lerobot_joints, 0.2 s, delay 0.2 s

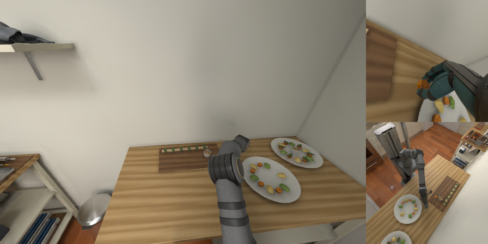R joints -6 50 -45 79 43 29 -10, 596 -242 71, 0 0 -100, 79 -61 0, 23, tips 13 21 104, 18 57 105, 3 56 106. Torso joints 534. Base. Camera 29 150 688, 85 -8 -52, -9 -100 0
{"j1.pos": -6.1, "j2.pos": 50.2, "j3.pos": -44.6, "j4.pos": 79.1, "j5.pos": 42.9, "j6.pos": 28.7, "j7.pos": -9.9, "grip.pos": 28, "thumb_x.pos": 12.8, "thumb_y.pos": 21.3, "thumb_z.pos": 104.4, "index_x.pos": 17.7, "index_y.pos": 56.6, "index_z.pos": 105.3, "middle_x.pos": 3.2, "middle_y.pos": 56.5, "middle_z.pos": 105.6, "t1.pos": 533.5, "forward.pos": 0.0, "left.pos": 0.0, "turn_left.pos": 0.0}

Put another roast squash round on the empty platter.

{"j1.pos": 15.1, "j2.pos": 53.3, "j3.pos": -38.8, "j4.pos": 69.6, "j5.pos": 45.6, "j6.pos": 32.0, "j7.pos": -20.2, "grip.pos": 10, "thumb_x.pos": 12.8, "thumb_y.pos": 24.1, "thumb_z.pos": 103.8, "index_x.pos": 17.5, "index_y.pos": 54.6, "index_z.pos": 104.4, "middle_x.pos": 3.3, "middle_y.pos": 55.1, "middle_z.pos": 105.2, "t1.pos": 533.5, "forward.pos": 0.1, "left.pos": 0.1, "turn_left.pos": 0.0}
